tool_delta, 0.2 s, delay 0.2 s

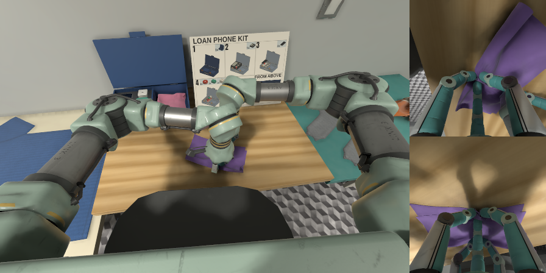R 73 528 357, -3 100 -6, 68 -3 -74, 11, tips 0 -12 146, 12 8 147, -13 7 147. L 46 528 269, 1 100 2, -67 -1 74, 10, tips 0 12 146, 10 -6 147, -12 -8 146. Base. Head -4 53. Camera 544, 0 80 60, 100 0 0

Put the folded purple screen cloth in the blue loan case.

R500501503499500500489t500506500i494496500m507496500 L499501502500500500490t500494500i493504500m506504500 B500500500 E499500
